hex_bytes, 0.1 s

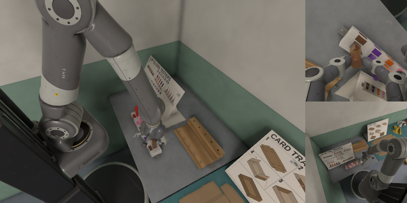R -15 722 432, 1 99 14, -88 -6 46, 16, tips 0 -20 175, 30 94 176, 0 19 177, -30 97 176. Base. Camera 831, -2 72 70, 100 3 0

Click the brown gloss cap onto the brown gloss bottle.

800800800800800800FDB8007C881680080080080085D83F800800800800800800
